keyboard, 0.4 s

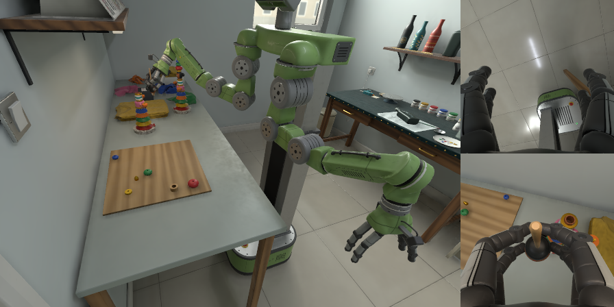R -425 375 1200, -53 73 -42, -62 0 79, 0, tips 18 -11 141, 18 4 140, -18 25 146, -18 -24 146. L 434 540 345, 9 98 -17, -100 9 1, 126, tips 18 74 147, 18 -74 147, -18 -74 147, -18 74 147. Base. Camera 664, 2 56 83, 100 -4 0

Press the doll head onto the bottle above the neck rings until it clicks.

R> a25 r19 w58 thumb 0 1 0 middle 0 -1 -1 ring 0 1 0 L> r1 w1
